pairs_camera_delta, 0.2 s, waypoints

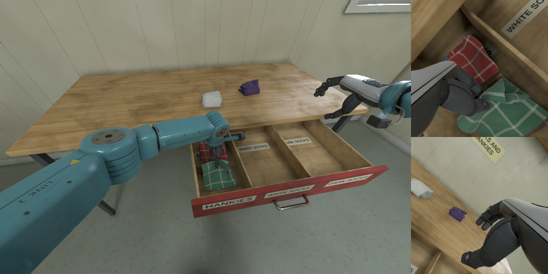R 359 -99 445, -8 26 96, -15 -96 25, 59, tips 15 10 124, 21 84 125, 4 84 125. L 47 112 623, 8 94 32, 15 31 -94, 0, tips 14 -38 125, 22 -52 126, 3 -53 126. Base. Head 0 45. Camera 1227, 0 -71 -71

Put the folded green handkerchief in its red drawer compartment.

R: position x=+0 y=+0 z=+0 grip=+1 thumb thumb_x=+0 thumb_y=+0 thumb_z=+0 index index_x=+0 index_y=+0 index_z=+0 middle middle_x=+0 middle_y=+1 middle_z=+0 | L: position x=+0 y=+3 z=+7 rotation rx=+1.2 ry=+0.0 rz=+0.0 thumb thumb_x=+7 thumb_y=-40 thumb_z=-22 index index_x=-4 index_y=+26 index_z=-14 middle middle_x=+2 middle_y=+14 middle_z=-8 | base forward=+0 left=+0 turn_left=+0.0
